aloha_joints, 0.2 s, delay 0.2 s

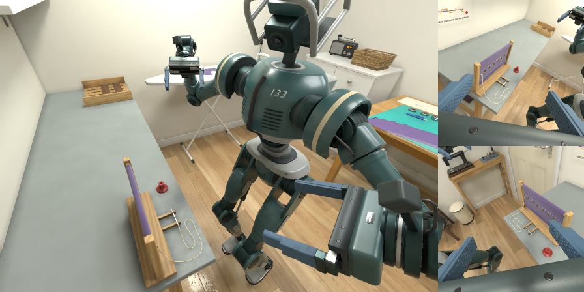R joints 8 52 49 143 -59 94 -3, 270 -237 410, 43 76 -49, 87 -50 -1, 110. L joints 8 63 31 110 -51 90 -37, 363 320 409, 27 -88 -40, -95 -32 5, 110. Torso joints 439. Base. Camera 577 419 685, -47 -65 -60, -83 56 3
[0.141, 1.103, 0.547, 1.925, -0.892, 1.577, -0.653, 1.00, 0.146, 0.912, 0.855, 2.493, -1.030, 1.632, -0.051, 1.00, 0.439, 0.000, 0.000, 0.000]

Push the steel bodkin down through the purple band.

[0.138, 1.100, 0.556, 1.929, -0.892, 1.580, -0.650, 1.00, 0.147, 0.911, 0.861, 2.495, -1.026, 1.635, -0.049, 1.00, 0.439, 0.093, 0.006, -0.068]
